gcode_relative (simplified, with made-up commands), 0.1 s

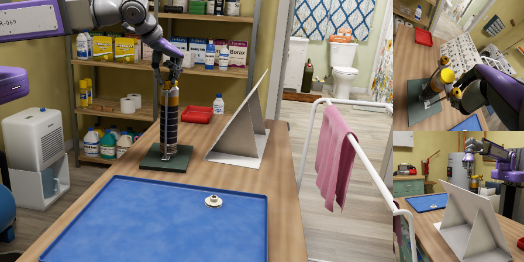R 629 162 285, 0 -1 -100, 68 74 -1, 19, tips 15 31 122, 24 65 122, 6 65 123, -8 28 64, -17 31 57. Base. Camera 908 -838 503, -17 92 -34, 98 19 5

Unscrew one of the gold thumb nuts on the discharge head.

G91 G1 X0.3 Y-0.1 Z0.5 A0.0 B-0.1 C8.3 S4.5
